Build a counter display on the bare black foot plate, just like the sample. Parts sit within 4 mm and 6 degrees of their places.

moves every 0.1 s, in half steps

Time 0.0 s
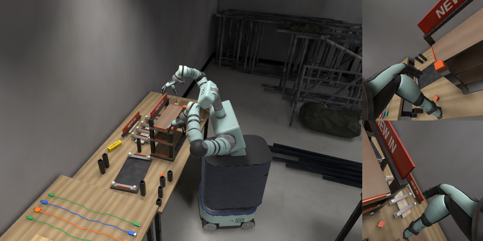C536 R483753687500600500400500494081t513490603i518589604m503590605e544745742 L498758578500600500600500506081t513510603i518411604m503410605e529728506

R502496500 L502498500
R504488500e500494500 L504490500e508488499
R508472499500500502500e508474499 L508472499500500502500e526460497
R510454499e510456499 L510452499e536438498
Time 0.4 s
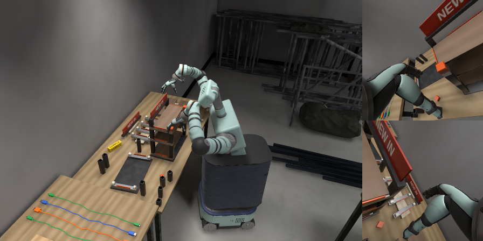C536 R484749687500600500400500494081t513490603i518589604m503590605e546742741 L498754578500600500600500506081t513510603i518411604m503410605e532724506

R510444499500500502500e504448498 L510444499500500502500e536430500
R506444497e500450496 L506444499e530434503
R498454498e498454496 L498454498e522444504
R494462499e500456496 L494464499e516452502
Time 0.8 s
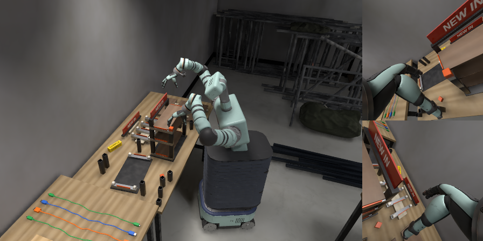C536 R485737687499600500400499494081t513490603i518589604m503590605e547730741 L499743578499600500600501506081t513510603i518411604m503410605e539709507

R494472499e506456497 L496472498e514456503
R498486498500500498500e508466499 L498486498500500498500e508468501
R500498498 L500496498e500488500
Le498500500
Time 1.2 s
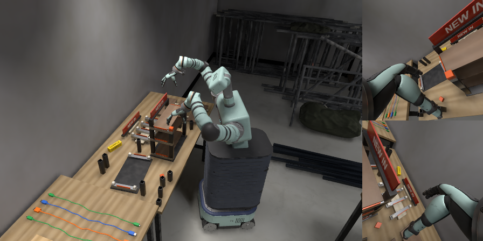C536 R484736687501600500400501494081t513490603i518589604m503590605e549723741 L499741578500600500600500506081t513510603i518411604m503410605e542702507

hold
hold
L504494500
B501504495
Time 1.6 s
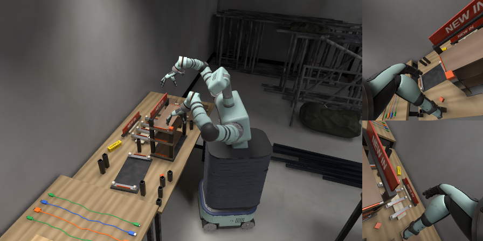C536 R483736687500600500400500494081t513490603i518589604m503590605e549723741 L498741578500600500600500506081t513510603i518411604m503410605e542702507

B504514483
B508527467
B512538452
B515547441
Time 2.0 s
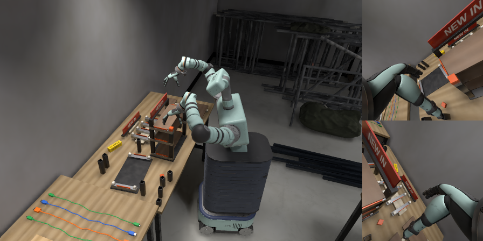C536 R488736688500600499400500503081t513490603i518589604m503590605e557723735 L493740578500600500600500497081t513510603i518411604m503410605e529702502

B517552435
B517553433
B516550436
B514545443
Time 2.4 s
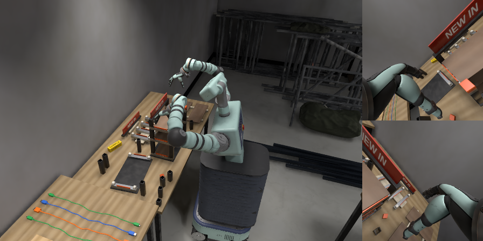C536 R498735685500600500403500525081t513490603i518589604m503590605e576723719 L479741577500600500597500475081t513510603i518411604m503410605e501702497

B511536456
B507524471
B503510487
hold
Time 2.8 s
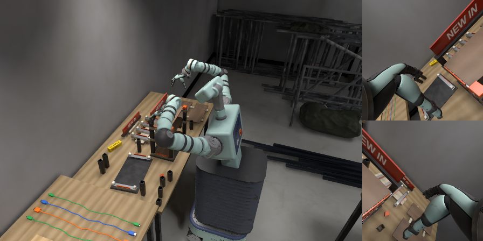C536 R501735684500600500405500533081t513490603i518589604m503590605e583723710 L473741578501600500595500468081t513510603i518411604m503410605e487702496

hold
hold
hold
hold
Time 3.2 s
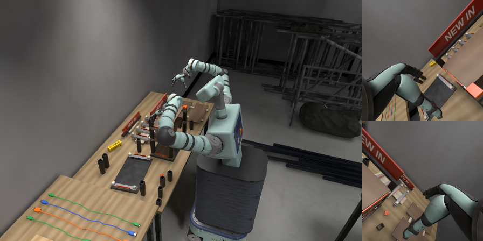C536 R502736685500600499405500532081t513490603i518589604m503590605e583723710 L475740579500600500595500468081t513510603i518411604m503410605e488702496

hold
hold
hold
L487484513500514500500t500495501i500505501m500505500
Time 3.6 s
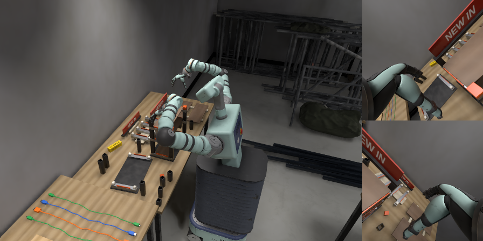C536 R502735685500600500405500532081t513490603i518589604m503590605e583723710 L474740579500600500594500467081t513510603i518411604m503411605e488702496

L467470527500528500500t500490501i500510501m500511500
L450460539500540500500t500489501i500512501m500512500
L444458546502546500500t500488500i500512500m500512500
L456470539502538502500t500489500i500511500m500512500
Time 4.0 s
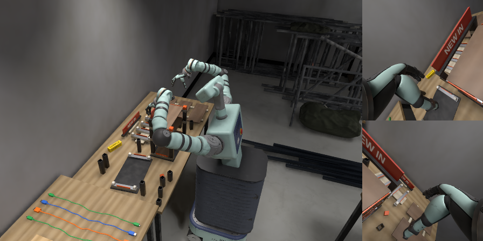C536 R501736685500600500405500532081t513490603i518589604m503590605e583723710 L463732588501600500580499440058t513496605i518426606m503425605e483706501

L470484525502528502500t500497500i500501500m500502500
L476492518502524502500t501483498i500510499m500506499
L474498519500524502500t500496500i500503500m500503500
L468516523500528500500t500488499i500508499m500506499
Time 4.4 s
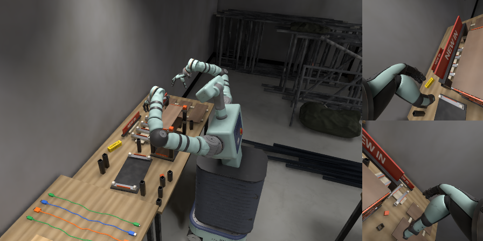C536 R502735685500600500405500532081t513490603i518589604m503590605e583723710 L457732593500600499567499426041t513486604i518434605m504432605e479710505

L461540530500534500500t499504500i500499500m500501500
L451566537502544502500i500498500
L444586542502550502500
L446600540500546500500
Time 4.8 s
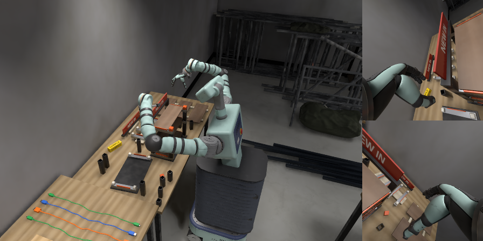C536 R501736685500600500405500532081t513490603i518589604m503590605e583723710 L445748602501600500539499408044t512488604i518433605m504432605e471724511

L453610535500540500500
L463614530502536502500
L468616525502530502500
L472618521500526502500
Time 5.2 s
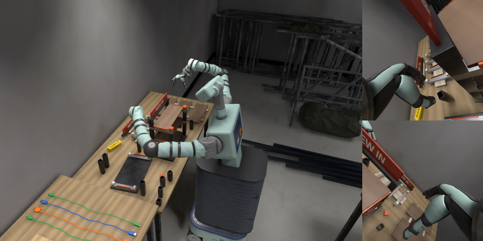C536 R502735685500600500405500532081t513490603i518589604m503590605e583723710 L437774609501600500514500401044t512489604i518432605m504432605e467742519

L474616519500526502500
L478600516500522502500
L483580514500516502500
L491546507500510502500
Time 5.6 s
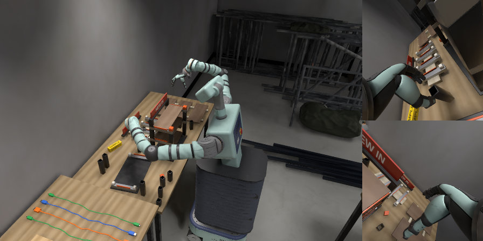C536 R501736685500600500405500532081t513490603i518589604m503590605e583723710 L432795613501600500499500400044t512489604i518432605m504432605e468756527

L498516500
L500502498
hold
hold
hold
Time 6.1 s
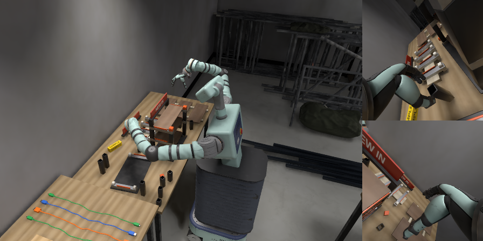C536 R502735685500600500405500532081t513490603i518589604m503590605e583723710 L431796613500600500499500400044t512489604i518432605m504432605e468758528

hold
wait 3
L504494498
L504494496
hold
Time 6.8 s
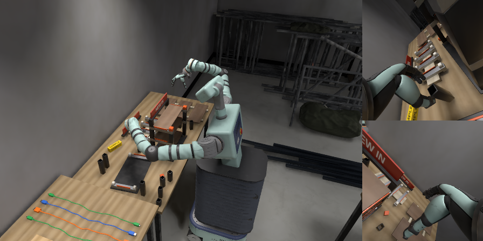C536 R502736685500600500405500532081t513490603i518589604m503590605e583723710 L431796613500600500499500400044t512489604i518432605m504432605e468758528

hold
L502514498t500499500i500501500m500501500
L502530500t500495500i500505500m500504500
L504540500
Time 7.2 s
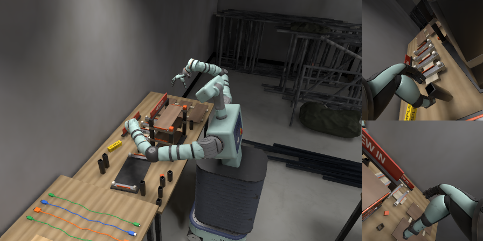C536 R502736685500600500405500532081t513490603i518589604m503590605e583723710 L432798613500600500499500400043t512489604i518433605m504433605e468760528

L504544500t500497500i500501500m500500501
L502540500t501493499i500504499m500502500
L502534498t500497500i500504500m500504500
L502518498t500492500i500509500m500510500
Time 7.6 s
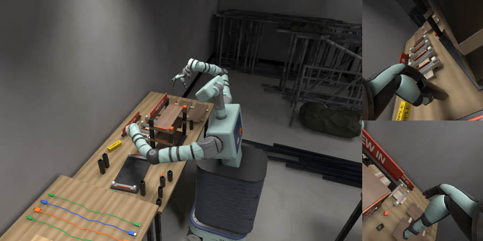C536 R502736685500600500405500532081t513490603i518589604m503590605e583723710 L432809613500600500499500400031t513482604i518439605m504437605e469765529

L502504498t500491501i500511501m500512500
Lt500495500i500506500m500506500
Lt500496499i500502499m500499499
Lt501489496i500505497m500500498
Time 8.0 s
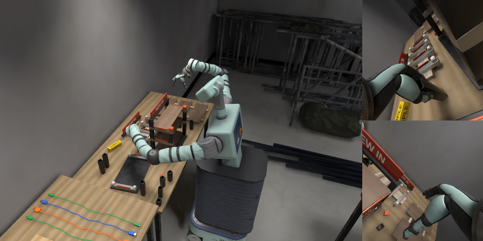C536 R502735685500600500405500532081t513490603i518589604m503590605e583723710 L432810613500600500499500400022t513479605i518444606m504444606e469766529

Lt502485495i499508497m500503498
hold
Lt501486496i499511497m500506498
hold
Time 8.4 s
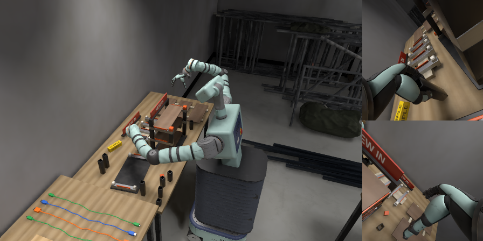C536 R501736685500600500405500532081t513490603i518589604m503590605e583723710 L432810613500600500499500400021t513476604i517444605m503443605e469766529

hold
L502474498i500511497m500505499
L502450496
L495434488500504500500
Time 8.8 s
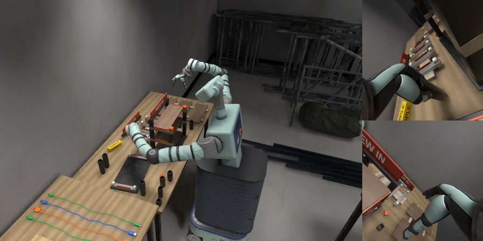C536 R501736685500600500405500532081t513490603i518589604m503590605e583723710 L432805613500600500499500400020t513476604i517444605m503443605e469763528

L488428479500508500500
L483444476500508500500
L481466474500508500500
L472478465500512500500
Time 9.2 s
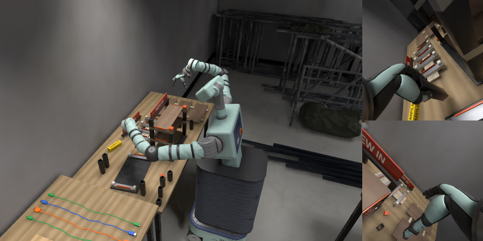C536 R502736685500600500405500532081t513490603i518589604m503590605e583723710 L428794608500600499493499400020t513477604i517444605m503443605e468758528

L467480455500516500500
L470484457500514500500
L476492464500510500500
L479506468500510500500
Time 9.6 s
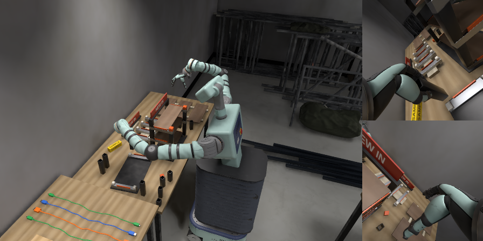C536 R501736685500600500405500532081t513490603i518589604m503590605e583723710 L421792600500600500483500402020t513477604i517444605m503443605e467756528

L479516470500510500500
L488516481
L497508492500502502500
L502502496
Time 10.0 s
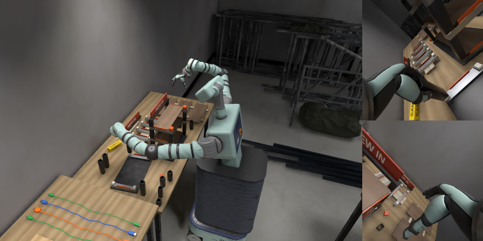C536 R501736685500600500405500532081t513490603i518589604m503590605e583723710 L418795596500600500478500402020t513477604i517444605m503443605e468757530

hold
L504496498498500500500
hold
L502496498500500500500
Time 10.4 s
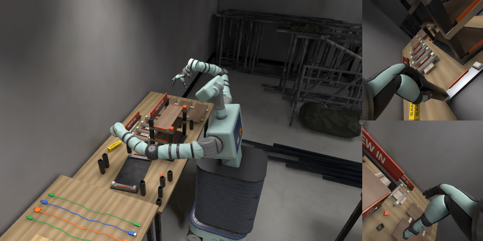C536 R502735685500600500405500532081t513490603i518589604m503590605e583723710 L418796596500600499478499403020t513477604i517444605m503443605e468757530

hold
L504496498
hold
hold
L504500500502500502500
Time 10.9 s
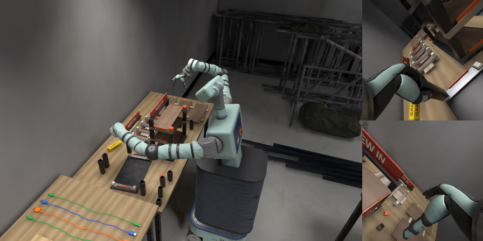C536 R501736685500600500405500532081t513490603i518589604m503590605e583723710 L417796596500600499478499403020t513477604i517444605m503443605e468757530

L504504500502502504500
L502506498
L502506498
L502506498
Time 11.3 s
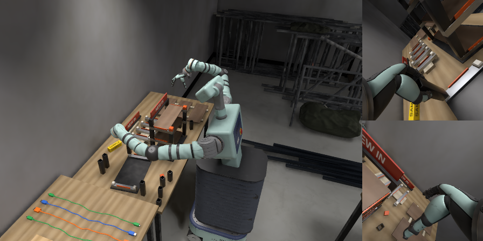C536 R501736685500600500405500532081t513490603i518589604m503590605e583723710 L417798596498600500477500403020t513477604i517444605m503443605e468758530

L504506498
L504506498
L504506498
L504506500e501498508
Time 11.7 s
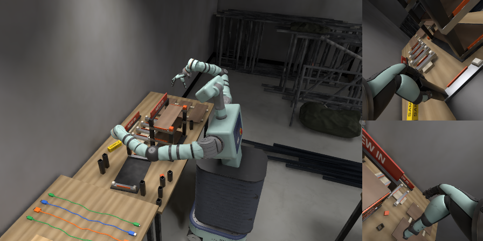C536 R502736685500600500405500532081t513490603i518589604m503590605e583723710 L417800596498600500477500403020t513477604i517444605m503443605e468760530

L504506500
L502506498
L502506498
L504502498
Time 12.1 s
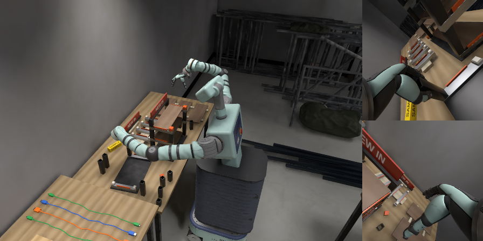C536 R502736685500600500405500532081t513490603i518589604m503590605e583723710 L417803596498600500477500403020t513477604i517444605m503443605e468760530

hold
hold
hold
L502496498t500493498i500505498m500503499
Lt500499500i500501500m500501500
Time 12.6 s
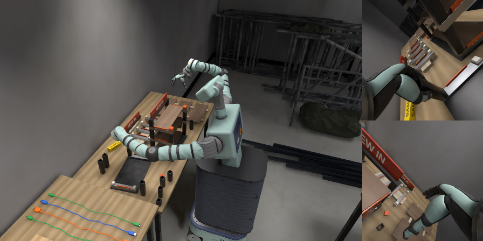C536 R502736685500600500405500532081t513490603i518589604m503590605e583723710 L417803596498600500477500403021t513477604i517444605m503443605e468760530

Lt500501500i500499500m500499500
Lt500501500i500498500m500498500
Lt500502500i500498500m500497500
Lt500502500i500497500m500497500
Lt500502500i500498500
Lt500502500
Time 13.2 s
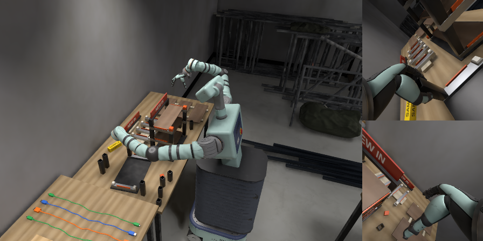C536 R502736685500600500405500532081t513490603i518589604m503590605e583723710 L417803596498600500477500403028t512480604i518440605m503439605e468760530

L504482498t500506500i500495500m500496500
L504456498t500508500i500493500m500493500
L497436494500494500500
L487430487500482500500
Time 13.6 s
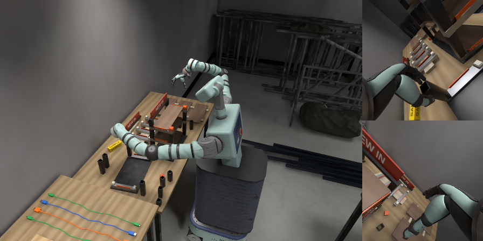C536 R501736685500600500405500532081t513490603i518589604m503590605e583723710 L417795596498600500479500402041t512487604i518434605m503433605e468756529

L480446484500476500500
L480472484500476500500i500499500
L474490480500470500500
L465498475502460500500
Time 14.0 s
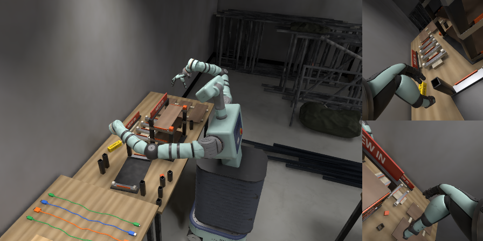C536 R502736685500600500405500532081t513490603i518589604m503590605e583723710 L412788593498600499498499400044t512488604i518433605m503432605e467752526

L455504468502448500500
L446508463500438500500
L442510460500434500500e499490488
L440512460500432500500
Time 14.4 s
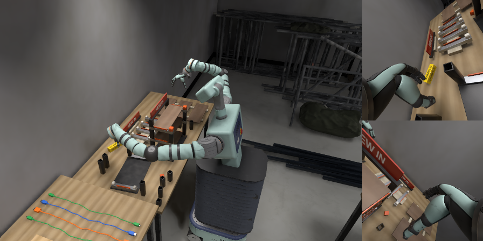C536 R502735685500600500405500532081t513490603i518589604m503590605e583723710 L400790585500600499542500409044t512488604i518432605m503432605e467751521

L438514460500430500500
L438512460500430502500
L444512463500436502500
L453512469500446502500
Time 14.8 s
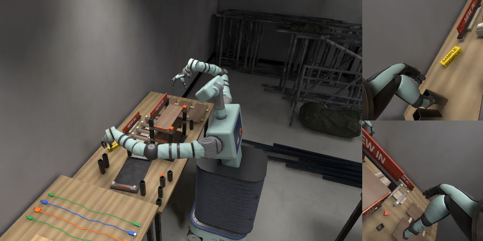C536 R501735685500600500405500532081t513490603i518589604m503590605e583723710 L388793578500600500577499437044t512488604i518432605m503432605e467750524

L468510477500460502500
L487506487500480502500
L497502494500492500500
L502500496
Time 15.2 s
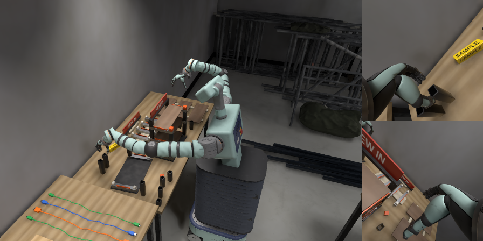C536 R501736685500600500405500532081t513490603i518589604m503590605e583723710 L381796574500600500590500457044t512488604i518432605m503432605e467750529

hold
hold
hold
L506498497
hold
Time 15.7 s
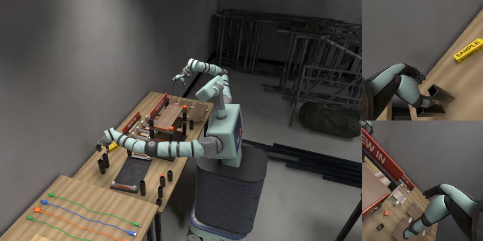C536 R502736685500600500405500532081t513490603i518589604m503590605e583723710 L381796574500600500591500458044t512488604i518432605m503432605e467750529

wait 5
L506496499
hold
hold
hold
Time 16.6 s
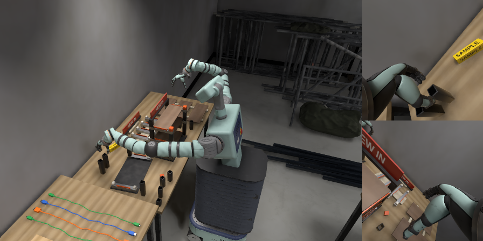C536 R502735685500600500405500532081t513490603i518589604m503590605e583723710 L381796574500600500591500458044t512488604i518432605m503432605e467750528

L506514497t500496501i500505500m500505500
L506530497t501495500i500503500m500502500
L504540498500502502500t500498500m500502500
L504542500t500498500i500502500m500502500
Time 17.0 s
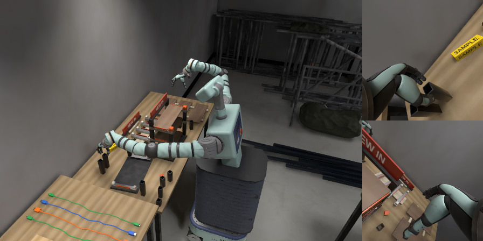C536 R502735685500600500405500532081t513490603i518589604m503590605e583723710 L381802574500600500590500457037t513485604i518435605m503435605e467753529

L504540500t501492499i500506499m500504499
L504532498500500500500t500496500i500504500m500504500
L506518497t500493500i500508500m500509500
Lt499491500i500510500m500512500
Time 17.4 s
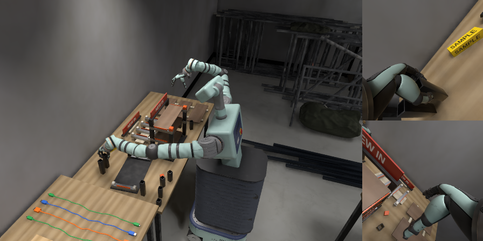C536 R501736685500600500405500532081t513490603i518589604m503590605e583723710 L381810574500600500590500457027t513480604i518441605m503440605e468757531

Lt500497500i500502500m500501500
Lt501491498i500503499m501500499
Lt502484495i500507497m501502498
Lt501486495m500504498
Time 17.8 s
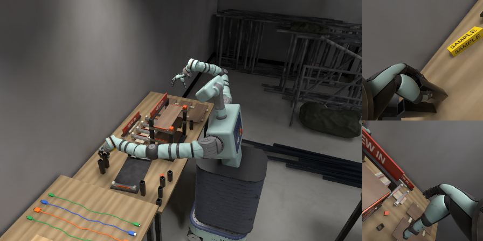C536 R502736685500600500405500532081t513490603i518589604m503590605e583723710 L381810574500600500590500457021t513476604i518443605m504442605e468757531

Lt501485496i499511497m500507498
hold
hold
hold
